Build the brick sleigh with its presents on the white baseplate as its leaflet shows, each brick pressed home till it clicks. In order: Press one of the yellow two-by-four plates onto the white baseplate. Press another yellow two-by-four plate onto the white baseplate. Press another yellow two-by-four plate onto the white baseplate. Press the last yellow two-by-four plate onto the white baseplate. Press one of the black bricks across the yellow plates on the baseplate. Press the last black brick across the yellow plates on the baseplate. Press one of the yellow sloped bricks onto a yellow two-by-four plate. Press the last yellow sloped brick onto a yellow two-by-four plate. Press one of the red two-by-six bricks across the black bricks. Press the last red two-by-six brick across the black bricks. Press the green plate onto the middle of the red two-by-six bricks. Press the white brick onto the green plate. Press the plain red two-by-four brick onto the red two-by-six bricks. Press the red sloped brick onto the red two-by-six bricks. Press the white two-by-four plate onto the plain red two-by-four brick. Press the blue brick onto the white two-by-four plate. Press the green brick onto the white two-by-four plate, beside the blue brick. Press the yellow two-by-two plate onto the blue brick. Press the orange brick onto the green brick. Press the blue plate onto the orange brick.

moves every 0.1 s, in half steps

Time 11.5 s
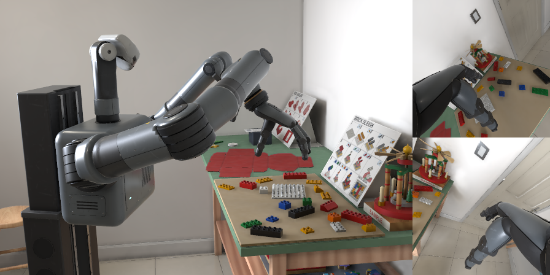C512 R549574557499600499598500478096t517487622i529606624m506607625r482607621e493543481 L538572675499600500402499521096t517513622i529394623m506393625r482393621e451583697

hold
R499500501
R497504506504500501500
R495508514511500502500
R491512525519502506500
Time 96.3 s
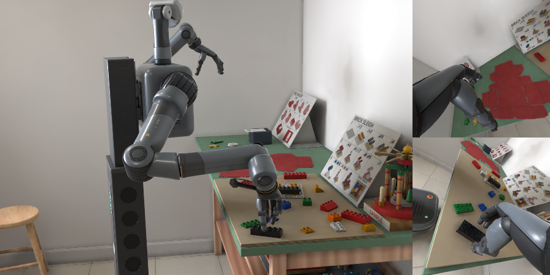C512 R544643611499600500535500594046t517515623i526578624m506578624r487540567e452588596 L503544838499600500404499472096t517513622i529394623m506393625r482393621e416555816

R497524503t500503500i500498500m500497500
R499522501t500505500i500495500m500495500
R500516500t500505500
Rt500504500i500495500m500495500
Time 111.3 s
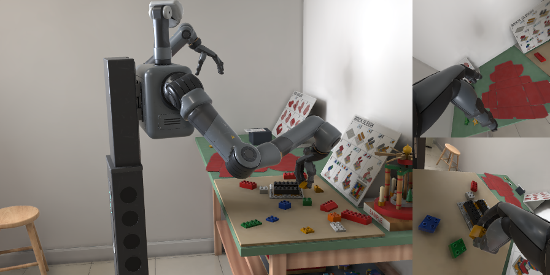C512 R588636688500600500453500588025t517525623i525567624m506566625r487542557e529595621 L503544838499600500404499472096t517513622i529394623m506393625r482393621e416555816

R474500550500462500500
R476500551500464500500
R475500552500464500500t507540482m500477489r500501499
R473500551500462500500
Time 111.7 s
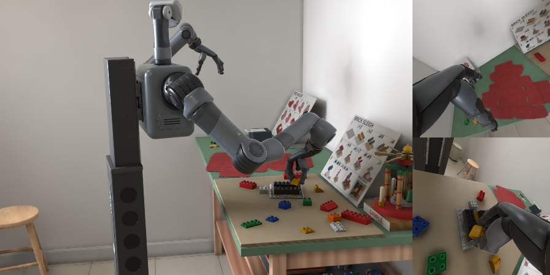C512 R582636699500600500430500571025t517525623i525567624m506566625r487542557e534593629 L503544838499600500404499472096t517513622i529394623m506393625r482393621e416555816

R475500552500462500500
R475498552500462500500e528482541
R476498551500464500500e532474537
R476500551500464500500e535468536
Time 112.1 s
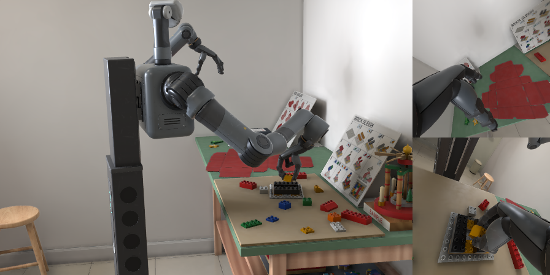C512 R577636710500600500412500548025t519525624i525567624m506565624r486543556e540590638 L503544838499600500404499472096t517513622i529394623m506393625r482393621e416555816

R474500550500462500500e531470541
R474498550501462501500e527470545
R476498548501466501500e522472547
R481500539500472500500t504540482e515480543
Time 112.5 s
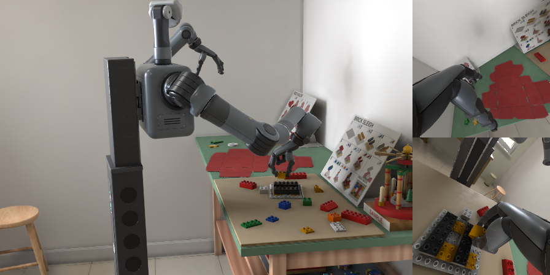C512 R571636721499600500402499522025t519525624i525567624m506565624r486543556e546583648 L503544838499600500404499472096t517513622i529394623m506393625r482393621e416555816

R482504532500476500500e508488539
R488510522500484500500
R492514512500492500500
R497508503500496500500
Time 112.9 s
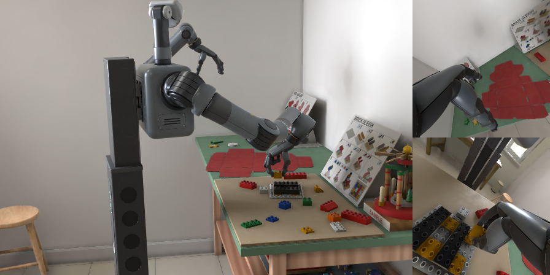C512 R568638726499600499400499509025t518525623i525567624m506566624r486543556e547582655 L503544838499600500404499472096t517513622i529394623m506393625r482393621e416555816

R500502500
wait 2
R500500500
hold
Rt503540482
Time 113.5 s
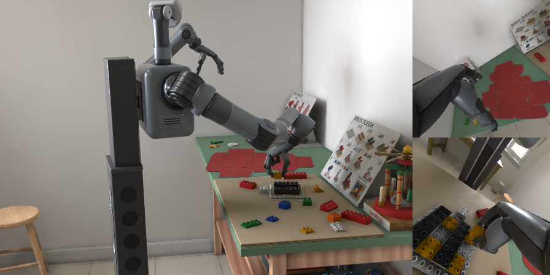C512 R568638726499600499400499508025t518525623i525567624m506566624r486543556e547582655 L503544838499600500404499472096t517513622i529394623m506393625r482393621e416555816

hold
hold
R501502499501496501500
R503504500501490501500e507488507
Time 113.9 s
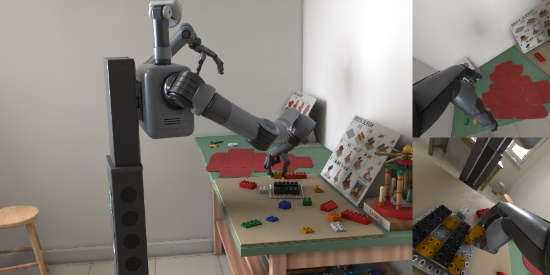C512 R569638726499600500400499505025t517525623i525567624m506566624r486543556e547581656 L503544838499600500404499472096t517513622i529394623m506393625r482393621e416555816

R503512500
R500518500e504492504
R499522499e501496501
R501520496
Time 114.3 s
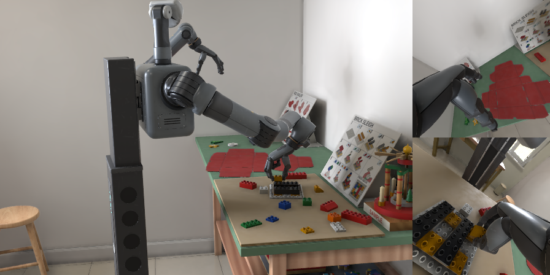C512 R569642726499600500400499504025t517525623i525567624m506566624r486543556e548580656 L503544838499600500404499472096t517513622i529394623m506393625r482393621e416555816

R498516496
R497510497
R496508499
R497506500
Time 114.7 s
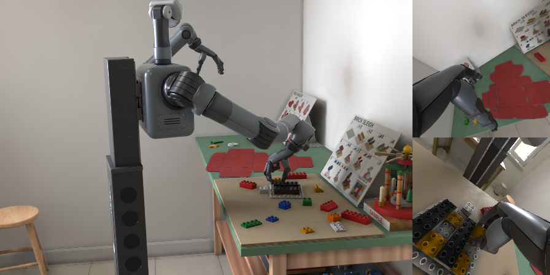C512 R568645725499600500400499504025t517525623i525567624m506566624r486543556e547581656 L503544838499600500404499472096t517513622i529394623m506393625r482393621e416555816

R499504501
R500504500
R500504500
hold
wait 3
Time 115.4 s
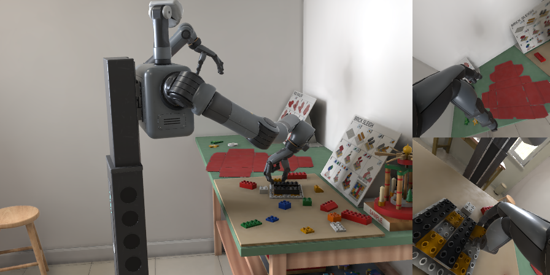C512 R568645725499600500400499504025t517525623i525567624m506566624r486543556e547581656 L503544838499600500404499472096t517513622i529394623m506393625r482393621e416555816

R500508500
R500514500
R500522500
R500526500
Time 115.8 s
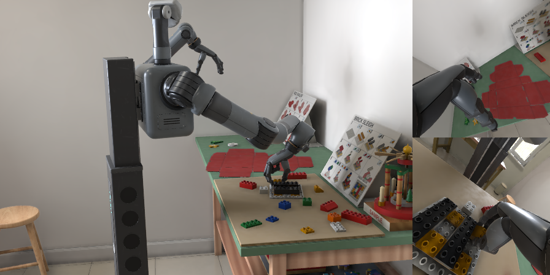C512 R568646725499600500400499504025t517525623i525567624m506565624r486543556e547581657 L503543837499600500404499472096t517513622i529394623m506393625r482393621e416555816

R500530500t504541482m500479491
R501534501
hold
hold
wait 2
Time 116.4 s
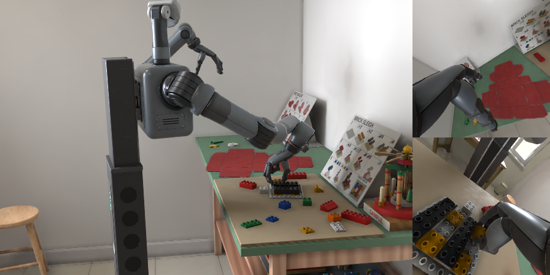C512 R568646725500600501400500504025t518525623i525567624m506565624r486543556e547581657 L502543837500600500404500472096t517513622i529394623m506393625r482393621e416555816

hold
R503522500t502522493i499490497m500489496
R501512499t500501500i500499500m500499500
R503506500t500499500i500501500m500501500
R503500500t500499500i500501500m500501500
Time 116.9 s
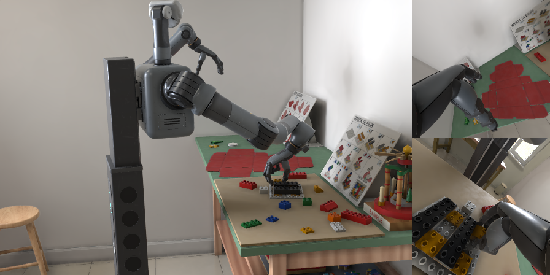C512 R568646725499600500400499504029t518522623i525568624m506567624r486543556e547581657 L503544838499600500404499472096t517513622i529394623m506393625r482393621e416555816

R500496500t500499500i500502500m500501500
R499496499t500498500i500502500m500502500
Rt499493500i501508500m500509500r500499504 L500500497
Rr500499505 L501500499
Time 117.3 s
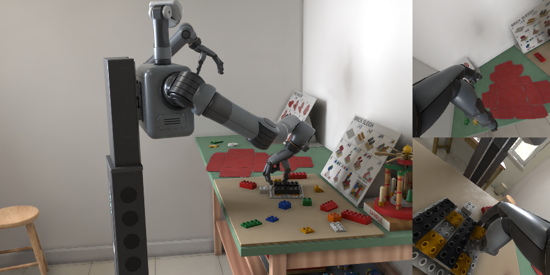C512 R568645725499600500400499504039t517518623i526574624m506573624r487542558e547581657 L503544838499600500404499472096t517513622i529394623m506393625r482393621e416555816

Rt499496500r500499505
Rr500499505
Rt500501500r500499505
R500488500r500499504
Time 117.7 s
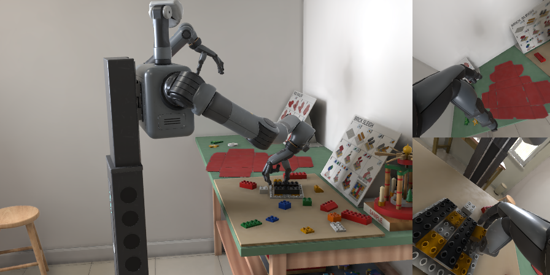C512 R568645725499600500400499504044t517516623i526577624m506577624r487541565e547581656 L504544838499600500404499472096t517513622i529394623m506393625r482393621e416555816

R503474500500502500500 L497500500
R511462497500512500500
R518458492500522500500t500499500i500501500m500501500
R526470489500530500500
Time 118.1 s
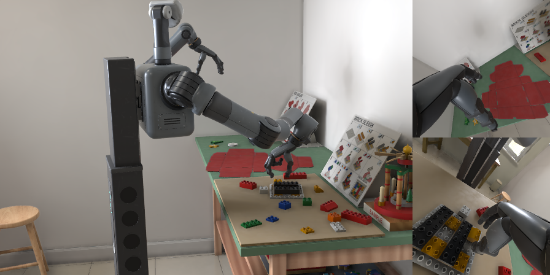C512 R571637724499600500401499515045t517516623i526578624m506577624r487540566e548580653 L503544838499600500404499472096t517513622i529394623m506393625r482393621e416555816

R532486488500536500500m500501500
R532496488500538500500
R533500487500538500500
R532500488500538500500
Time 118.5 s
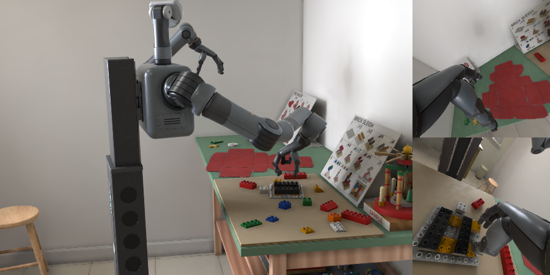C512 R579636722499600500410499543046t517516623i526578624m506578624r487540566e548580648 L503544838499600500404499472096t517513622i529394623m506393625r482393621e416555816

R532500488500538500500
R532500488500538500500e498500472
R533500487500538500500
R533500487500538500500 L500500500
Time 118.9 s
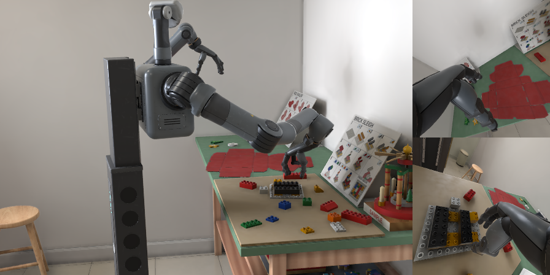C512 R586636719499600500426499567046t517516623i526578624m506578624r487540566e548580642 L503544838499600500404499472096t517513622i529394623m506393625r482393621e416555816

R532500488501538499500
R532500488501538499500
R532500488500536500500
R533502487499538499500
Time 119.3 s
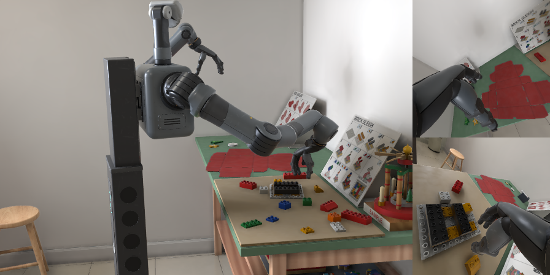C512 R593636717499600500448500586046t517516623i526578624m506578624r487540566e546582637 L503544838499600500404499472096t517513622i529394623m506393625r482393621e416555816

R532502488499538499500
R533506487500538500500
R532508488500538500500
R532516488500536500500
